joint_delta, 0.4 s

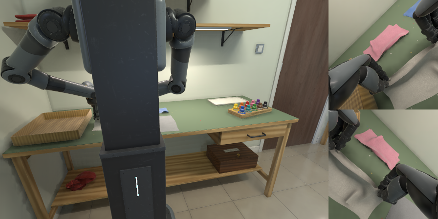R joints 22 11 -62 84 7 -75 62, 449 50 54, -30 -3 -95, 95 9 -30, 0, tips 17 33 123, 24 48 124, 6 47 124, -13 48 121. L joints 18 58 -60 105 29 -53 57, 456 234 52, -30 1 -95, -95 7 30, 0, tips 17 -33 123, 23 -47 124, 6 -48 124, -13 -48 121. Torso joints 811. Base. Camera -621 -20 489, 92 -17 -36, -19 -98 -2

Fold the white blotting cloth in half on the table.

R544467517396563529464501t504530487i499481491m500491495r500500500 L555447482406579493439500t504468486i499518491m500507496r500500500 B500500500
